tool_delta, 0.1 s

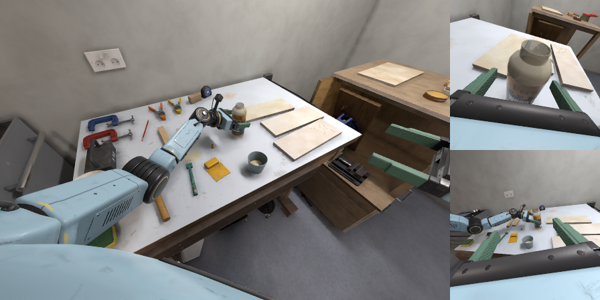R 322 222 229, -67 7 74, 74 -4 68, 110. L 65 432 617, 78 35 52, 56 1 -83, 110. Camera 527, 0 72 69, 100 0 0

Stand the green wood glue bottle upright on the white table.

R500499500 L502500472499500500500
